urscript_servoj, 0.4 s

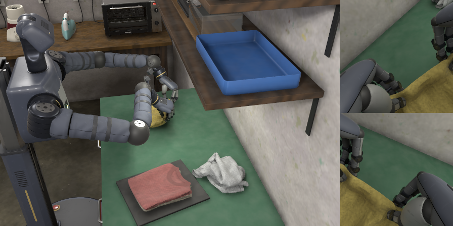R joints 73 8 -86 90 38 -78 98, 562 101 868, 1 26 -96, 99 -15 -3, 4, tips 15 35 125, 17 54 126, 5 53 127, -13 47 122, -28 49 110. L joints 59 48 -59 86 82 -59 4, 603 211 868, -15 -22 -96, -87 48 3, 4, tips 15 -34 125, 22 -53 126, 4 -53 126, -13 -48 122, -27 -49 110. Torso joints 647. Base. Camera 297 -1311 1856, 16 81 -56, 98 -21 -2
servoj([1.2812, 0.1443, -1.5050, 1.5656, 0.6568, -1.3681, 1.7093]) # right
rq_move(245) # right
set_thumb([0.015, 0.035, 0.125]) # right
set_index([0.017, 0.054, 0.126]) # right
set_middle([0.005, 0.053, 0.127]) # right
set_ring([-0.013, 0.047, 0.122]) # right
set_little([-0.028, 0.049, 0.110]) # right
servoj([1.0258, 0.8429, -1.0288, 1.4993, 1.4333, -1.0285, 0.0781]) # left
rq_move(245) # left
set_thumb([0.015, -0.034, 0.125]) # left
set_index([0.022, -0.053, 0.126]) # left
set_middle([0.004, -0.053, 0.126]) # left
set_ring([-0.013, -0.048, 0.122]) # left
set_little([-0.027, -0.049, 0.110]) # left
set_torso([0.647])
set_base([0.000, 0.000, 0.0000])

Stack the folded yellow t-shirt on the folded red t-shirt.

servoj([1.3443, 0.1339, -1.4925, 1.6361, 0.6853, -1.4491, 1.7319]) # right
rq_move(255) # right
set_thumb([0.018, 0.065, 0.112]) # right
set_index([0.020, 0.035, 0.119]) # right
set_middle([0.005, 0.044, 0.122]) # right
set_little([-0.028, 0.048, 0.110]) # right
servoj([1.0546, 0.9219, -1.0165, 1.6083, 1.4563, -1.0362, 0.1338]) # left
rq_move(255) # left
set_thumb([0.018, -0.063, 0.112]) # left
set_index([0.020, -0.036, 0.119]) # left
set_middle([0.005, -0.044, 0.121]) # left
